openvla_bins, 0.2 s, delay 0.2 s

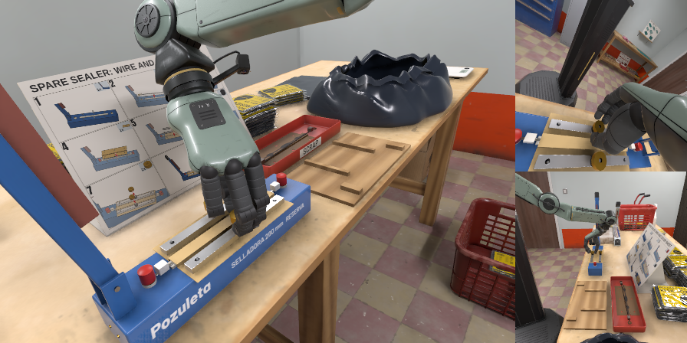R -27 55 437, 9 87 48, 44 40 -80, 28, tips 20 33 148, 31 79 150, 9 80 150, -13 49 80. Base. Camera 352, -9 -87 -48

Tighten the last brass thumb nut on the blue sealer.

128 128 128 128 131 130 39 128 127 128 128 126 128 128 126 128 128 128 128 128 128 128
